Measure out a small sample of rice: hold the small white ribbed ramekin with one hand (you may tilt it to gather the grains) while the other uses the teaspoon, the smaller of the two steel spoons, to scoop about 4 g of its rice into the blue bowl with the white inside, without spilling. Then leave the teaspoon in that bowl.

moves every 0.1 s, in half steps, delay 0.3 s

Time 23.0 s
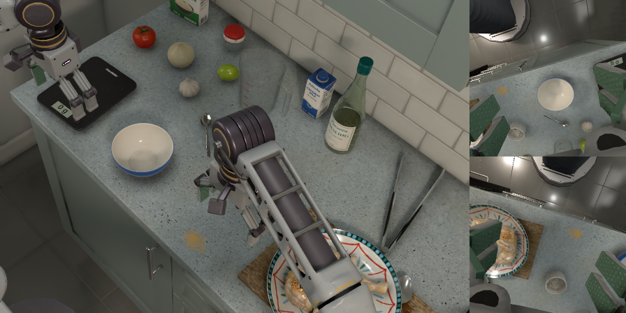C554 R517741391500600500430500571112e557704301 L436732450506600500430505571112e337686418

L476520528500506496500e489540505
L479526526498506496500e492542506
L482528522498508496500e498544510
L487534520498510496500e498550510
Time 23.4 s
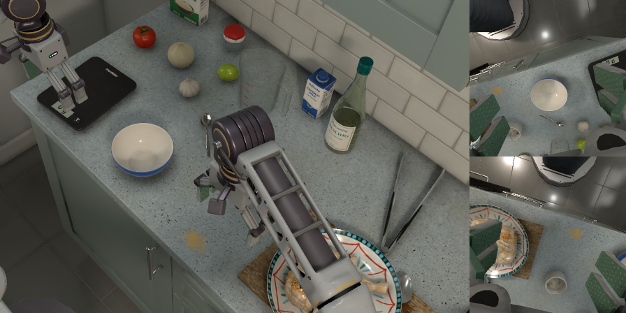C554 R517741391500600500430500571112e557704301 L430736458510599499432508573112e333696418

L493534517497512495500e500548509
L495538513498512496500e506550513
L501538511499514498500
L510540506498516496500e519566520
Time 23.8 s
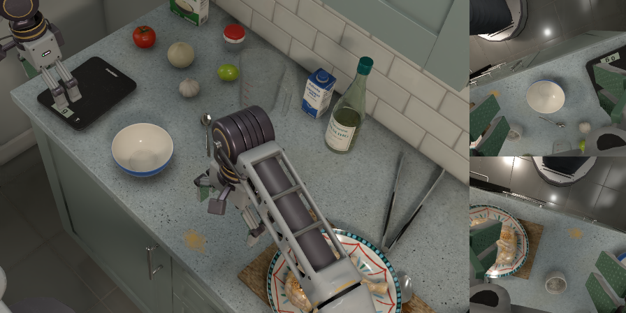C554 R517741391500600500430500571112e558704301 L427743464514599496437512577112e331708420

L517540503498518496500e526562521
L523536502499518498500e530560521
L530536498501520497500e541560524
L538534497502522499500e543556524
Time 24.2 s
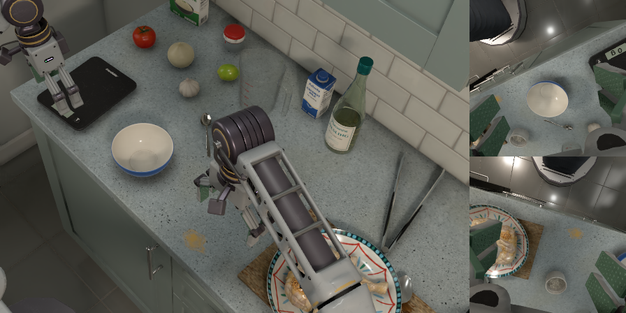C554 R517741391500600500430500571112e558704301 L428752468516598492446516583112e333718423

L542530495502522499500e547550524
L545524491502522499500e549542523
L547524490503522501500e551538522
L548520490504522500500e553534521
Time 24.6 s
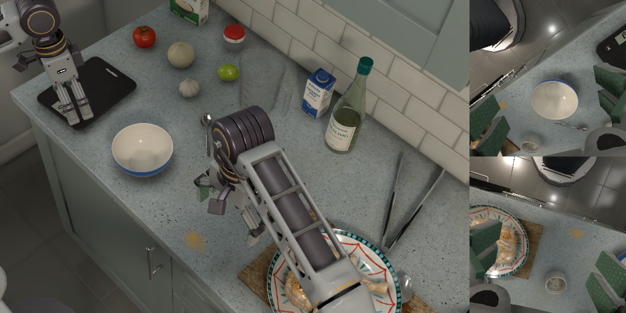C554 R517741391500600500430500571112e558704301 L434761468516598489460517590112e340729427

L551516486504524500500e554528520
L550512484505524502500e554522518
L548508485505522502500e553518516
L548506485505520502500e552518515
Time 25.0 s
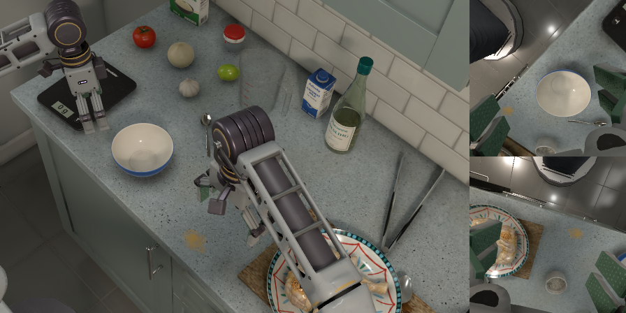C554 R517741391500600500430500571112e557704301 L445767467514598488476516596112e350737431

L546504484505520502500e549514514
L541502484505518502500e546508513
L538498486505516502500e544504512
L535498485508516503500e540502509
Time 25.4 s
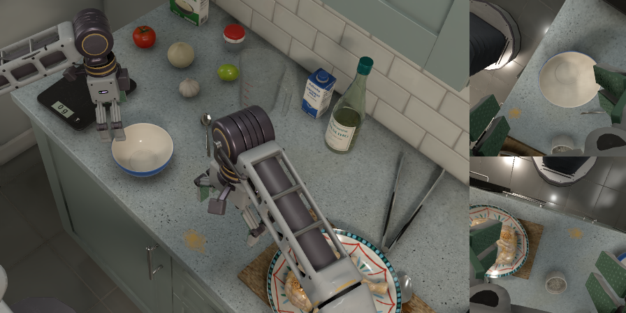C554 R517741391500600500430500571112e558704301 L456770465510599489493512599112e360741435

L533496486507516501500e538500508
L528494489505512502500
L522498489504510503500
L518496491503508501500
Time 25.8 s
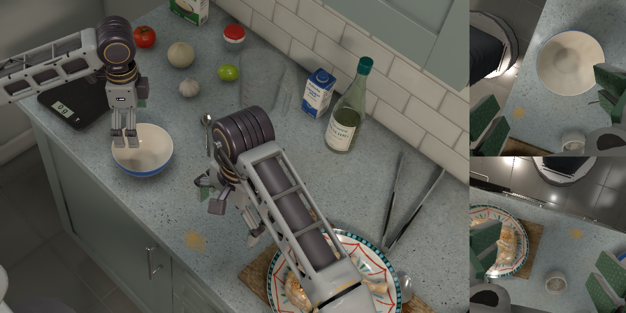C554 R517741391500600500430500571112e557704301 L464771462507599492506508599112e369742437

L513496491503506501500
L508494494503504501500
L504496496
hold
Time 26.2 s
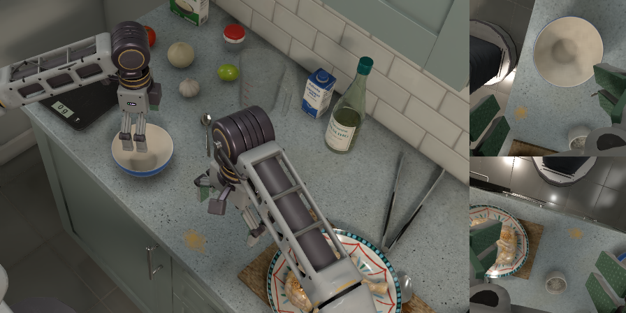C554 R517741391500600500430500571112e557704301 L470770461505600494514505599112e374742438

L500496496
hold
hold
hold
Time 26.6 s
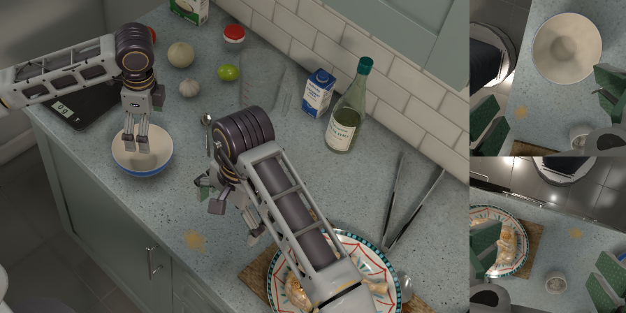C554 R517741391500600500430500571112e557704301 L471770460504600495516505599112e376742438

hold
L500494496
L499494494
L499494494
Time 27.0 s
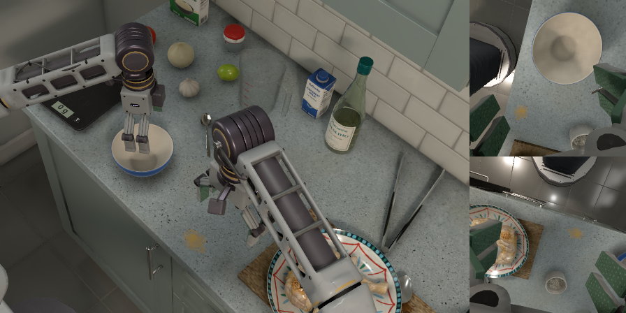C554 R517741391500600500430500571112e557704301 L471770460504600495516504599112e376742438

hold
hold
R500500500503504505500 L502498499500504500460
R502504504506508513500 L505502502500508500460
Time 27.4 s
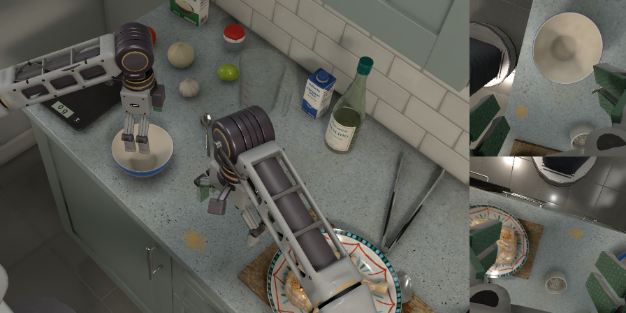C554 R517741391500600500430500571112e557704301 L471770460504600495516504599112e376742438

R504510509511514522500 L512506507502514499460
R507516514516520532500 L519510511501520497460
R507522519519524542500 L522514514499524498460
R509524522521528548500 L525516514499528498473
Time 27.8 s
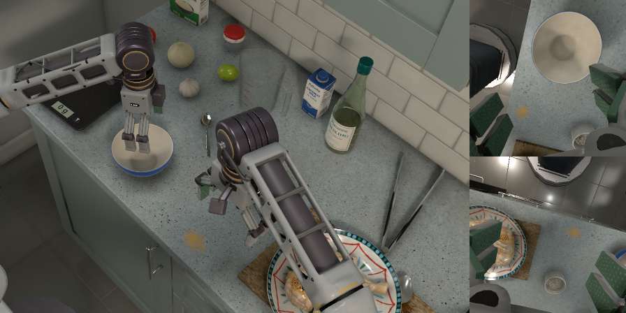C554 R517742392496600502432496573112e558705300 L471770460504600494519505598098e376742439

R510524524524530548500 L526516516501530497500
R509524522524530548500 L526516516501530497500
R507524523522530549500 L524516517501528497500
R508522525523530551500 L523516515501528497500
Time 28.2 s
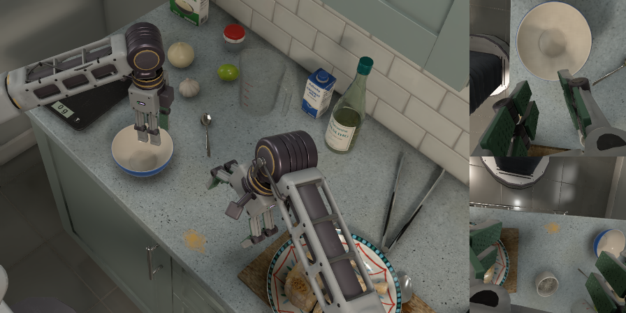C554 R518747397469593518451468581112e563717292 L476774464504600493536505593032e381743439

R510524524525532550500 L524516517501530497500
R510524524524532548500 L526516516499530498500
R510524524524530548500 L526514516499528498500
R510522524524530548500 L526514516501528497500
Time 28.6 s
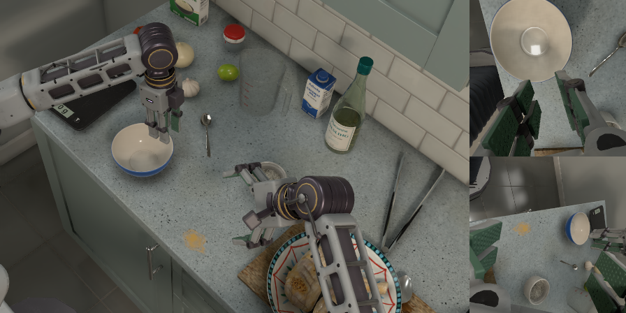C554 R520752403444572542487443581112e564732281 L482778469504600492556504582032e387744439

R510522524524530548500e474576470 L524516517501528497500
R510522524522530549500 L522516518500528496500
R511526526518532547500 L524516517500528496500
R510530529514534547500 L524516517501528497500
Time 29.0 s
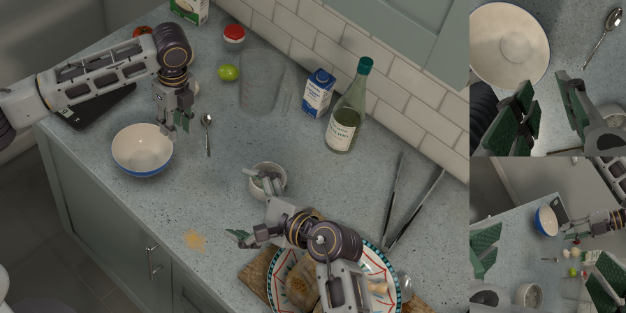C554 R523758409436540565528433569112e562749271 L488783473504599490574504568032e395744439

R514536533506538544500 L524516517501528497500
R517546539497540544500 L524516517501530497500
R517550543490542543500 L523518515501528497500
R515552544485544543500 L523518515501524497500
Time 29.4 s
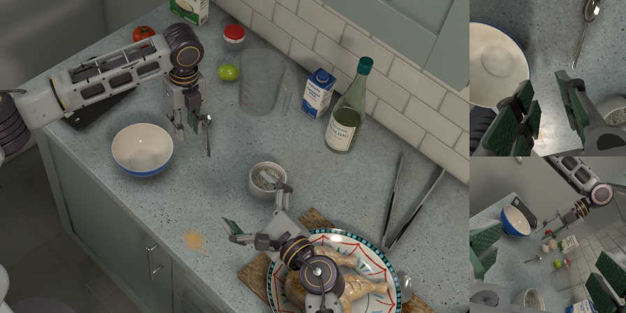C554 R526764416445509583565442549112e554765266 L493787477503599488587503550032e402743438

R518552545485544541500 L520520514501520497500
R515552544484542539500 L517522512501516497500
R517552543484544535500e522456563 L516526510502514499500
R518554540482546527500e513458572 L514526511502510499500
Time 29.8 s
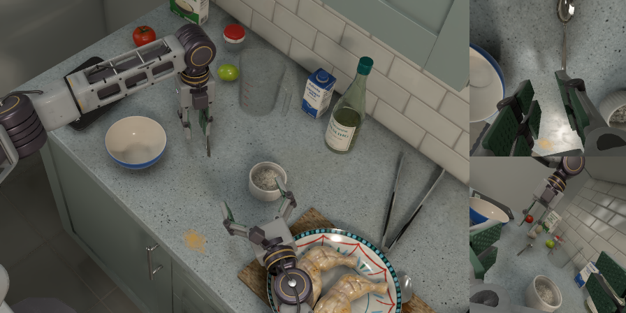C554 R530775425472502596592471527112e549772268 L499792482502599487595502531032e411742437

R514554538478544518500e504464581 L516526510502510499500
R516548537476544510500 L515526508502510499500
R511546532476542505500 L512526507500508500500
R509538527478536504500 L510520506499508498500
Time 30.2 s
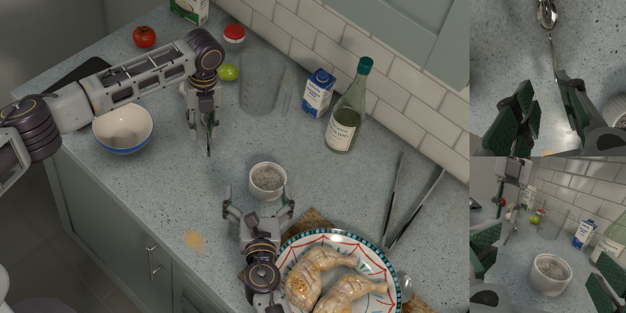C554 R535789436507512599600499493112e553763284 L503799486502599487598501519032e421741434

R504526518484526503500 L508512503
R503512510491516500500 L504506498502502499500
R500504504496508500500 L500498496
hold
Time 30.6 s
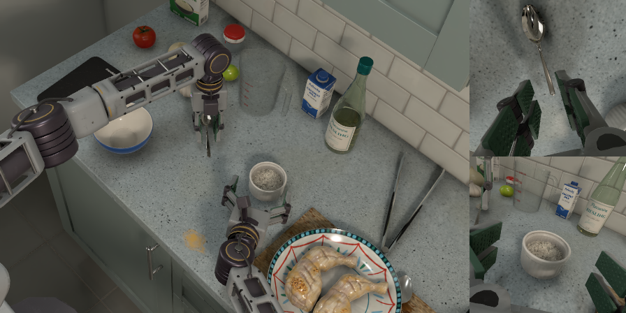C554 R538799443531527591594501467112e549762295 L506804488501599486599501513032e427741431

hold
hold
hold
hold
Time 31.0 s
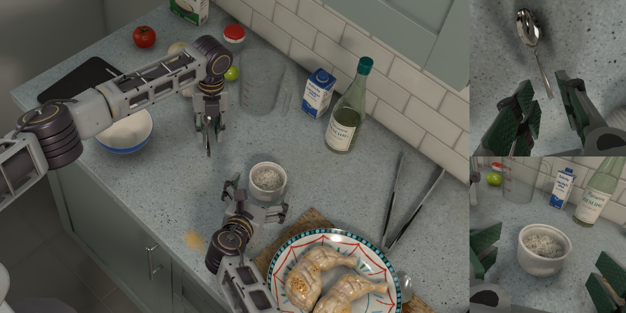C554 R538801445538531587592500460112e547762300 L507806488501599487599500512032e429740430

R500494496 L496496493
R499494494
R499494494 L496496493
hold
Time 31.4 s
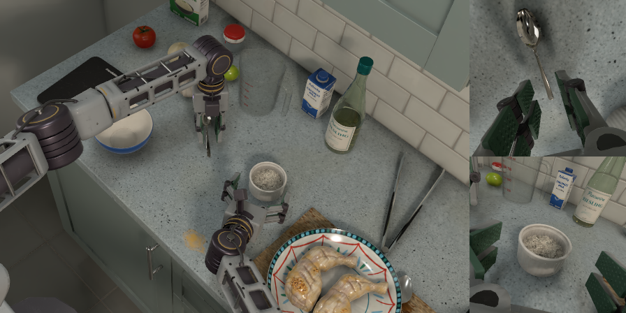C554 R538801445538531587592500460112e547762300 L507806488501599487599500512032e429740430

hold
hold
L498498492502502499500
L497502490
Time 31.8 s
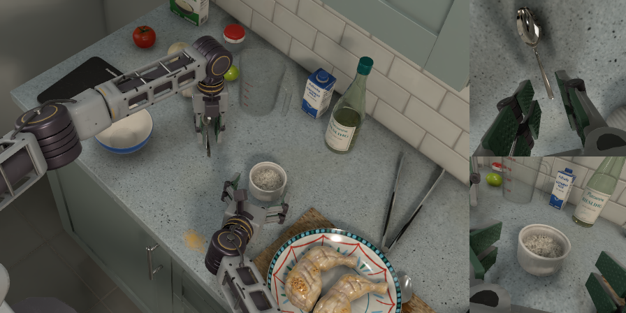C554 R538800444538531587592500460112e547762300 L506806488501599487599500512032e428741430

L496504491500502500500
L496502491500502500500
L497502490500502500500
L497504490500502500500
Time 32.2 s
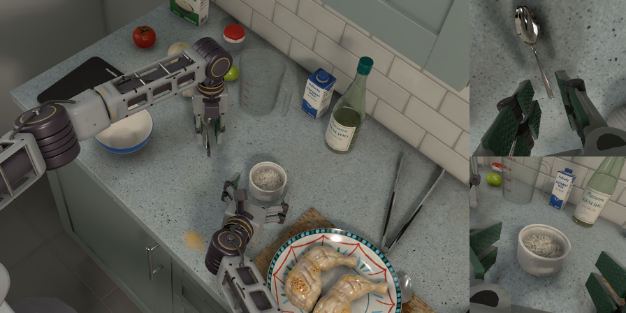C554 R538800444538531587592500460112e547762300 L507806487502599487599500511032e427742431

L499504489
L497504490500502500500
L497504490
L497504490502502499500
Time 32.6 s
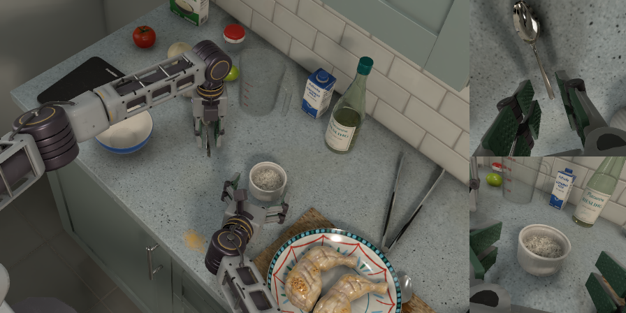C554 R538800444538531587592500460112e547762300 L506808487501599487600500510032e427743431

L498504492
L497504495
L499504494
L499504494
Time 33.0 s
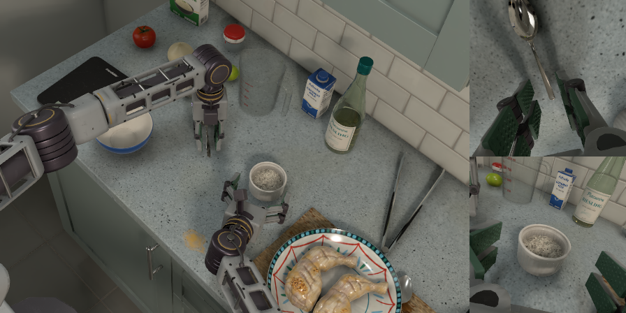C554 R538800444538531587592500460112e547762300 L506810485501599487600500508032e425744431

L497506495
L497506495
L497504495
L498504496
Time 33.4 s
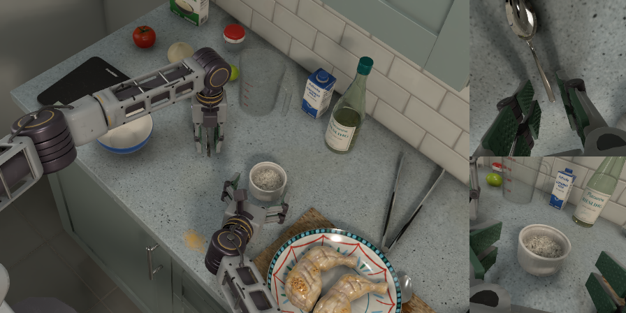C554 R538800444538531587592500460112e547762300 L506812485501599487600500508032e425745430

L498506496
L497504495
L497496495
hold
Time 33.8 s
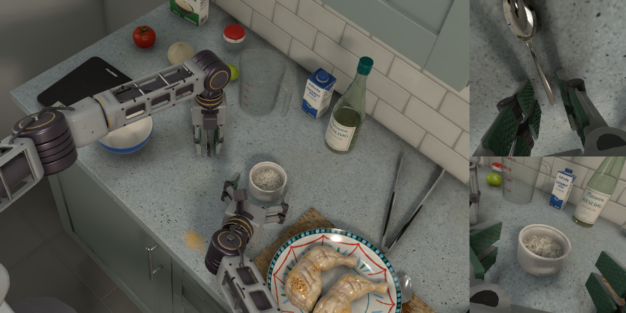C554 R538800444538531587592500460112e547762300 L506814485501599487600500508032e426746430

hold
hold
hold
hold
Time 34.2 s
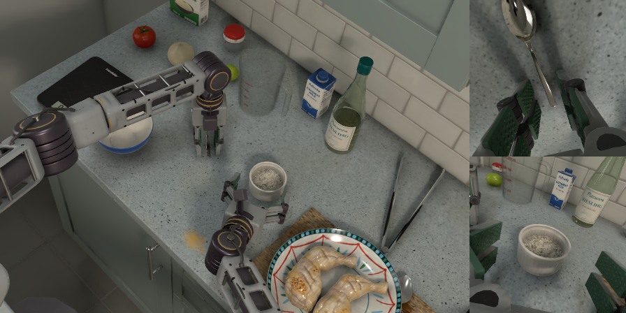C554 R538800444538531587592500460112e547762300 L506814485501599488600500508032e426746430

R502502504 L498496496500500500468
R504508512
R508518525
R512524534
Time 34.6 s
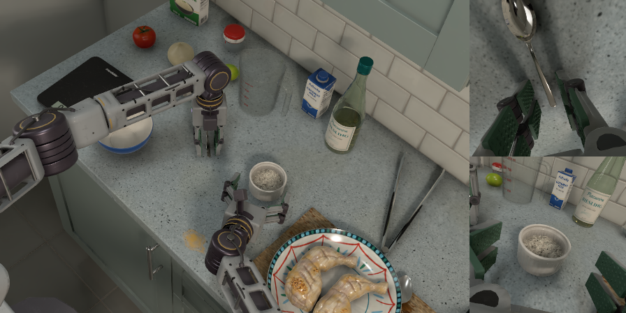C554 R538800444538531587592500460112e547762300 L506814485501599487600500508032e426746430

R511522535
R511518530 L497494495
R510512524 L496488497
R508506516 L497480499
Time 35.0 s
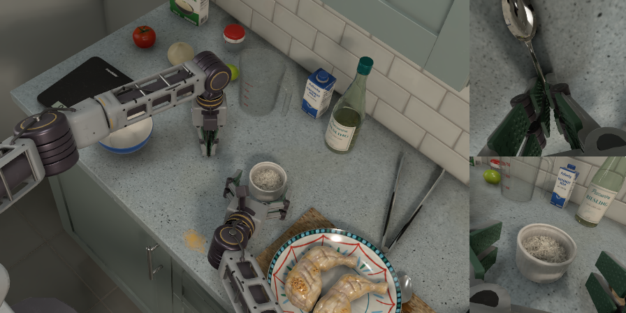C554 R540805451538531587592500460112e542763306 L506814485501599487600500508007e426746430

R505500511 L498472501
R504498504 L497466504
L497468504
L496474502
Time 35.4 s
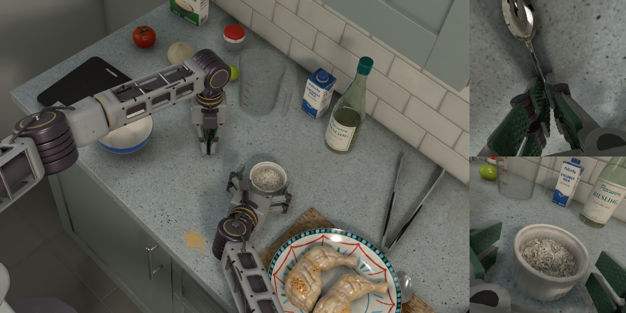C554 R542808456538531587592500460112e539764310 L506813486501599487600500508007e426745430

L497484499
R501496497
hold
hold
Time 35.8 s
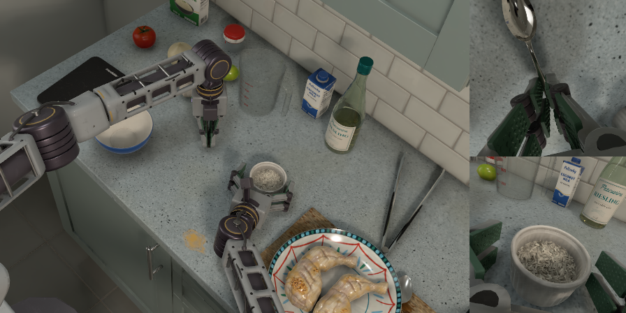C554 R542809457538531587592500460112e539763311 L506807488501599487600500508007e427742431

R498496496500500500468 L500490491500496500500
L505484488500488500500
L512472483499478498500
L518464478498470496500
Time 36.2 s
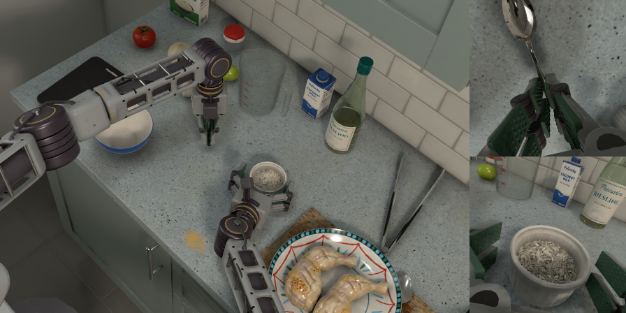C554 R542809457538531587592500460112e539763311 L506807488501599487600500508007e427742431

R500494496 L520460477496464497500
R500490496 L522460476496462497500
R498484496 L522458478498462496500
R493476499502500504500 L522458476498462496500
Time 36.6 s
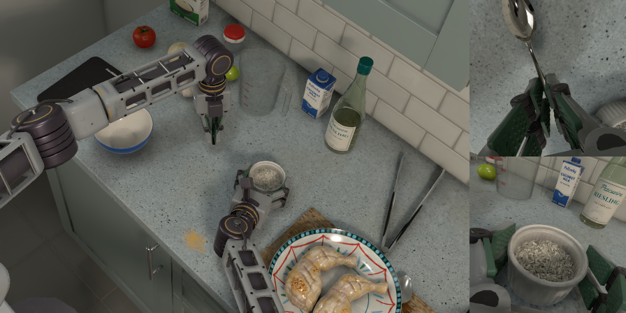C554 R542809457538531587592500460088e539763311 L509802485504599487597499523007e425742431

R478474500501498511500 L522458476496462497500
R462476501499498516500 L522458476496462497500
R448478503500500522500 L522460476496462497500
R440478505500500527500 L519466480498462496500
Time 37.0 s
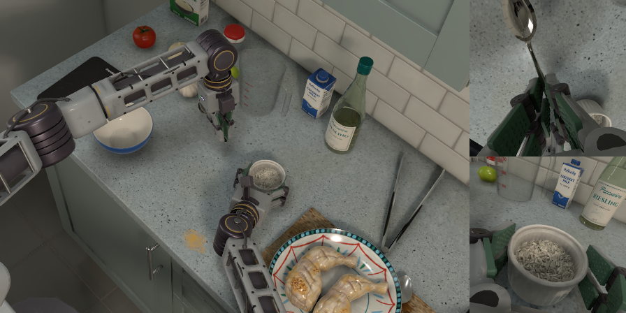C554 R542807457538531587592501460088e539763311 L514794481511599487586497550007e424742432

R435480503500498527500 L518478478498462496500e502498499
R435480503501498529500 L516488479496462497500
R437482504499498530500 L514494480496462497500
R436484505499498530500 L514500478498462496500
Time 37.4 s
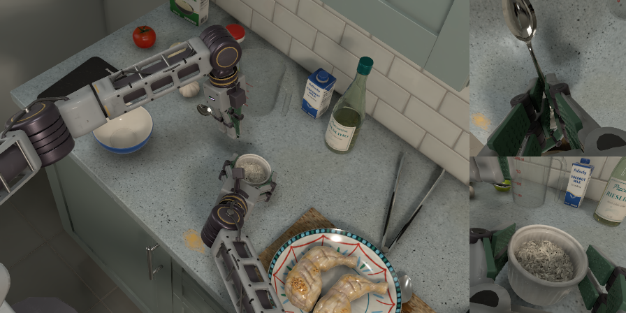C554 R531803459531538587591516461088e539761312 L519786477516598489568497573007e423742432

R435486503501498529500 L514502478498464496500
R433488504501498529500 L512502479496464497500
R433488504499498530500 L513500480496462497500
R433490504499498530500 L514502480498462496500
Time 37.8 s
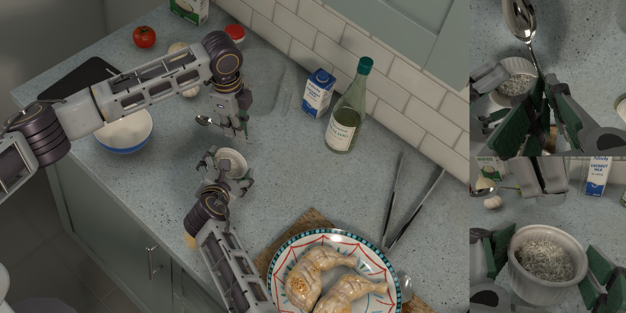C554 R517800460521544587585535462088e537762314 L523785473521597493543497590007e421744433

R436492502501498529500 L513502480498464496500
R441492502500498527500 L508502480498466496500
R458490501501500520500 L499506485497472495500
R470492499502500513500 L492510488499482494500
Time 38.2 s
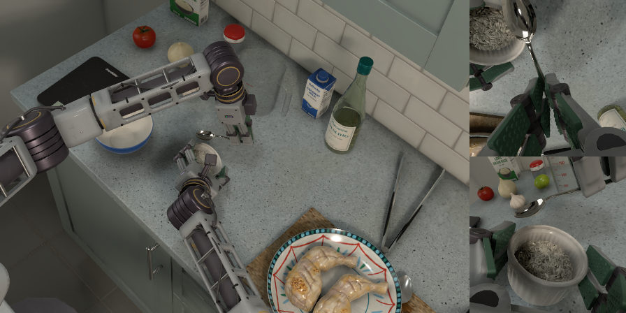C554 R502798462509548587576553462088e533763317 L526787470525597497516499599007e420748432

L487512491500492496500
R496494497 L488508493
R501494497500498500500 L491504495499500498500
hold
